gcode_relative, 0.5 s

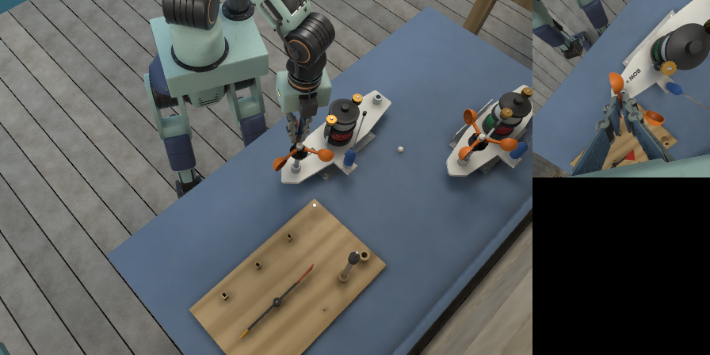R 368 143 183, 0 -1 -100, 10 100 -1, 7. Base. Camera 867 -96 1004, -45 15 -88, 31 95 0

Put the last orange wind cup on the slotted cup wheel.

G91 G1 X-3.0 Y-0.1 Z-3.5 A0.0 B0.0 C0.0 S0.0
